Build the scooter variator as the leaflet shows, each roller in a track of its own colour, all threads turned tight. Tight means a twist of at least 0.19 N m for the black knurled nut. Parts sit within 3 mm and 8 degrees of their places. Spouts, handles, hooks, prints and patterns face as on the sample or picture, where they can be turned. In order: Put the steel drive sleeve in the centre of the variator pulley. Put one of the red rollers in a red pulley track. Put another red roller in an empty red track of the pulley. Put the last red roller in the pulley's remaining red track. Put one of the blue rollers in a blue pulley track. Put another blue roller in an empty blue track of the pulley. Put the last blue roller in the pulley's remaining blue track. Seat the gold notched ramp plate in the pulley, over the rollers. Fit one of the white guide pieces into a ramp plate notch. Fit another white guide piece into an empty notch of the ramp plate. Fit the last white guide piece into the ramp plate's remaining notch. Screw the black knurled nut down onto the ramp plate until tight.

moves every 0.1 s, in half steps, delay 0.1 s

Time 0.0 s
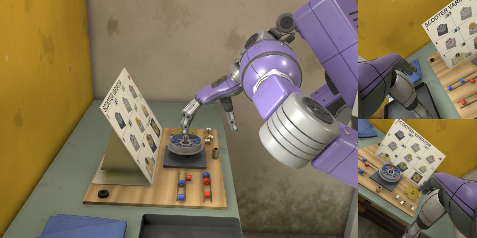C524 R563600566500600500400500501096t515488623i521606624m504606625r487607622e657557546 L520597460500600500600500499096t515512623i521394624m504394625r487393622e547563385

hold
B500499500
B500496499
B501491498
B501486497
B501482496
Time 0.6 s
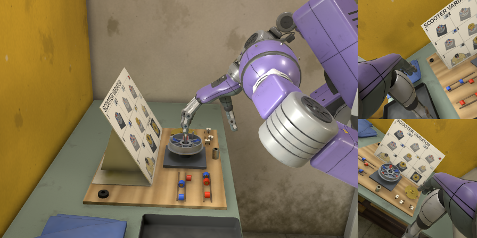C524 R564600569500600500400500502096t515488623i521606624m504606625r487607622e658557549 L520597462500600500600500498096t515512623i521394624m504394625r487393622e547564389

B502478495
B502475495
B502472494
B502469494
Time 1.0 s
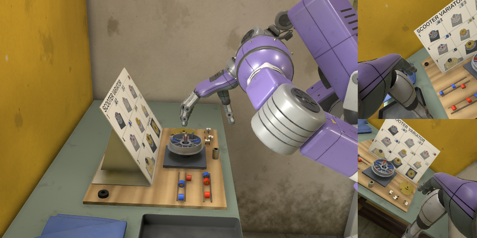C524 R565600581500600500400500503096t515488623i521606624m504606625r487607622e659557560 L520597474500600500600500497096t515512623i521394624m504394625r487393622e545564401

B502467493
B503465493
B503464492
B503463492
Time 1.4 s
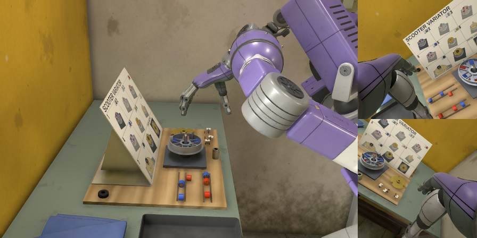C524 R567600597500600500400500505096t515488623i521606624m504606625r487607622e660557574 L520597492500600500600500495096t515512623i521394624m504394625r487393622e543563418

B503462492
B502463492
B502463492
B502465493
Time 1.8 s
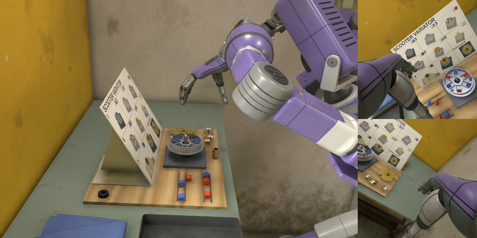C524 R570600615500600500400500508096t515488623i521606624m504606625r487607622e663557590 L520597511500600500600500492096t515512623i521394624m504394625r487393622e542563437

B503468493
B503470493
B502473494
B501475495
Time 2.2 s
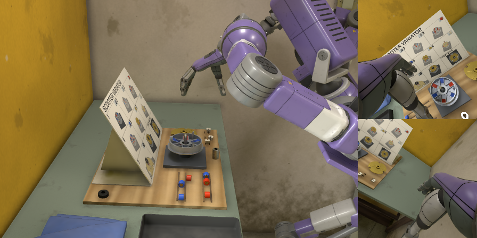C524 R573600631500600500401500510096t515488623i521606624m504606625r487607622e665557603 L520597528500600500600500490096t515512623i521394624m504394625r487393622e541563453

B501479496
B501484497
B501488497
B501492498
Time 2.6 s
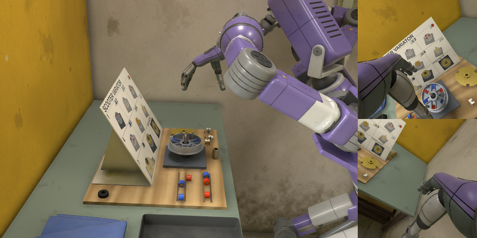C524 R575601640500600500401500511096t515488623i521606624m504606625r487607622e666557611 L521597538500600500599500489096t515512623i521394624m504394625r487393622e541563461

hold
hold
hold
hold
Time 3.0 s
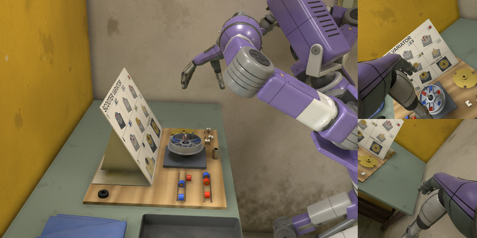C524 R575600641500600500401500511096t515488623i521606624m504606625r487607622e666557611 L521597539500600500599500489096t515512623i521394624m504394625r487393622e541563462

hold
hold
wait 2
Li499500500m500504500
Li498500500m500524497r500516501
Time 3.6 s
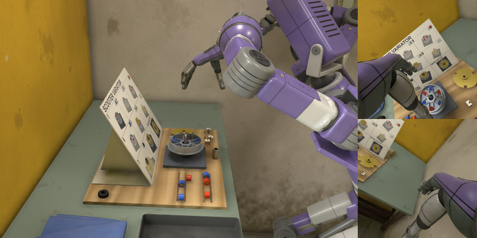C524 R575600642500600500401500511096t515488623i521606624m504606625r487607622e666557611 L521597540500600500599500489096t515512623i521394624m504394625r487393622e541563462

Li496500500m501551480r500544493
Li495500500m502556456r502563465
Lm502536456r503550448
Lm501514472r502522456
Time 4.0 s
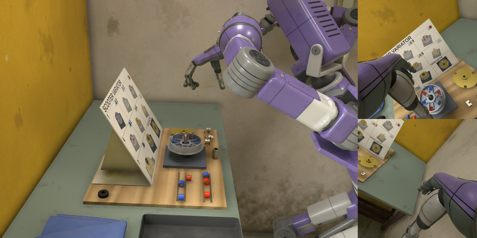C524 R575600642500600500401500511096t515488623i521606624m504606625r487607622e666557611 L521597540500600500599500489075t515512623i517395624m505451596r488449603e541563462

Lm501503491r501504479
Lm500501495r500501493
Lr500500495
hold
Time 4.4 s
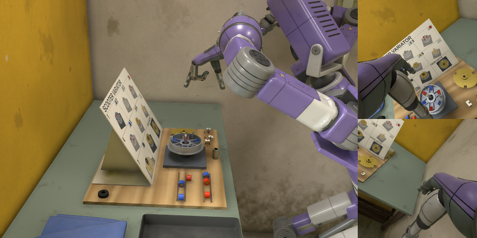C524 R575600642500600500401500511096t515488623i521606624m504606625r487607622e666557611 L521597540500600500599500489071t515512623i515396624m506456576r490460568e541563462

Ri501500500m501500500r500484501
Ri502500500r500456492 Lm500500499
Rm502500500r502437465
Ri502500500r503451448
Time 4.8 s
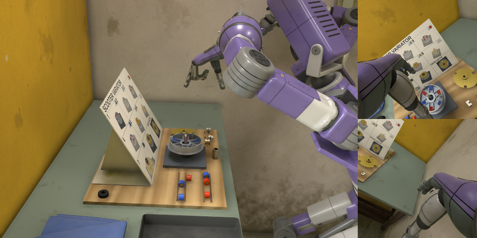C524 R575600642500600500401500511096t515488623i522605624m505606625r487577620e666557611 L521597540500600500599500489071t515512623i515396624m506456575r490459566e541563462

Rr503476456
hold
Rr500499493
Rr500501496
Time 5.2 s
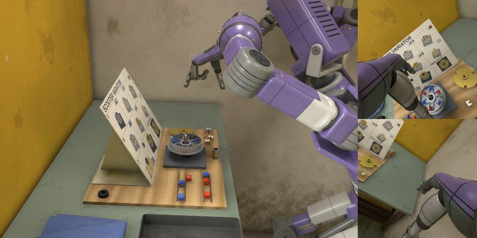C524 R575600642500600500401500511096t515488623i524605624m506606625r490539570e667557611 L521597540500600500599500489071t515512623i515396624m506456574r490459566e541563462

R498500499499498502500
R490500493498494506500r500501498
R478500484497490512500e499508506
R466498477496482520500e500512511
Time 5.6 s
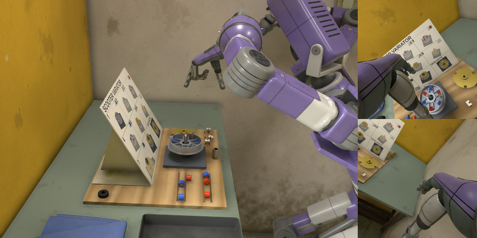C524 R573600641497600499400497508096t515488623i524605624m506606625r490540566e667559613 L521597540500600500599500489071t515512623i515396624m506456574r490459566e541564462

R457494469495478526500e499520517
R445488461494474534500e499528523
R438480456493472543500e496536529
R433470452494474550500e493542532
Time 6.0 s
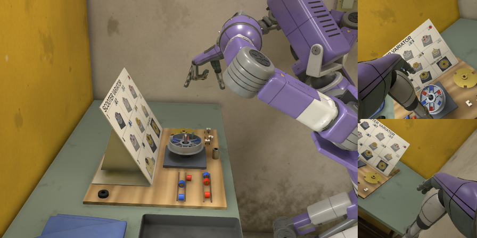C524 R562598633475597493404475491096t515488623i524605624m506606625r490540566e666564617 L521597540500600500599500489071t515512623i515396624m506456574r490459566e541563462

R431460453494476556500e490546533
R432454456493482558500e485548535
R430448460492490560500e479552539
R433446467494498556500e475554539
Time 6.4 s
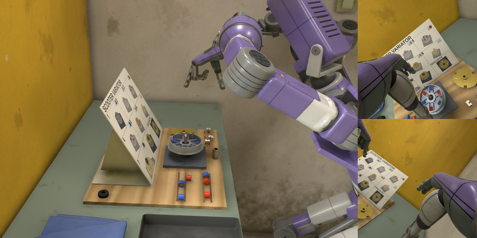C524 R545588622440578482425437480096t515488623i524605624m506606625r490540566e663574625 L521597540500600500599500489071t515512623i515396624m506456574r490459566e541563462

R440452477492506549500e468554539
R441462481491512542500e462554538
R442478482494518530500e454552537
R446498484496520514500
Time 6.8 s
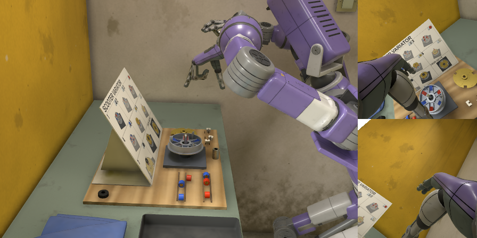C524 R531578617417552482449415488096t515488623i524605624m506606625r490540566e654585633 L521597540500600500599500489071t515512623i515396624m506456574r490459566e541563462

R449522483498520499500e444546530
R453550487499520482500e443540526
R460582492500520463500e443532521
R471608501501518446500e445526518
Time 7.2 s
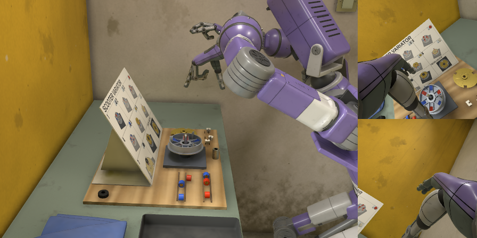C524 R520585614418557494443418497096t515488623i524605624m506606625r490540566e642594639 L521597540500600500599500489071t515512623i515396624m506456574r490459566e541563462

R486620503503510436500e446522514
R500616496505500432500e445516511
R508592482509488439500
R512562466512474446500
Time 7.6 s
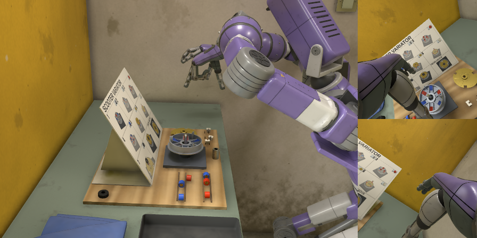C524 R519611614453588499412453498096t515488623i524605624m506606625r490540566e630597641 L521597540500600500599500489071t515512623i515396624m506456574r490459566e541564462

R515538454511464455500
R517522449510458461500
R519508450509456469500
R520502452508456477500e453494498
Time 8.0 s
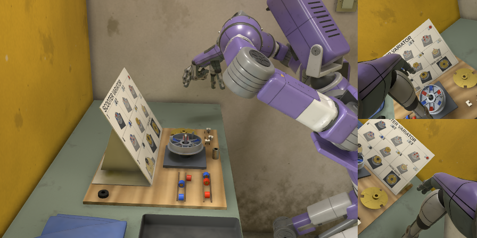C524 R524619604484599499406484469096t515488623i524605624m506606625r490540566e617598642 L521597540500600500599500489071t515512623i515396624m506456574r490459566e541564462

R520496458506460481500e462490497 Le502496501
R519496467503466484500
R517494475501474487500
R512496483501482494500
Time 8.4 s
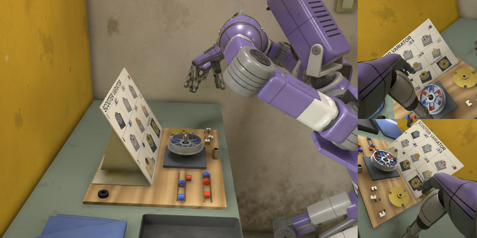C524 R529619595498600500418498443096t515488623i524605624m506606625r490540566e610596641 L521598540500600500599500489071t515512623i515396624m506456574r490459566e541563462

R506498492501490498500
hold
hold
R499504487500498500500t500501500i500497501m500499500 L499504487500504500500t500499500i500501500
